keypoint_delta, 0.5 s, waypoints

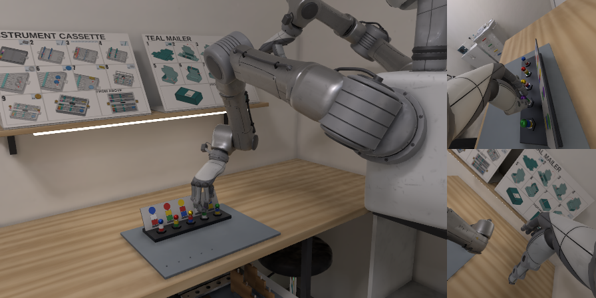R 150 46 1184, 0 100 0, -73 0 69, 104, tips 9 -10 133, 25 112 135, 7 113 135, -11 113 131. L -72 435 1076, 0 100 0, 56 0 83, 7, tips 17 -39 134, 26 -63 135, 6 -63 135, -11 -44 69. Base. Camera 497, -1 23 97, 100 2 0

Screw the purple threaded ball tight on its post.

R500499499t500500500 L501501499507499475498500525t501493498i499505499m500504499r500500494 B500500500
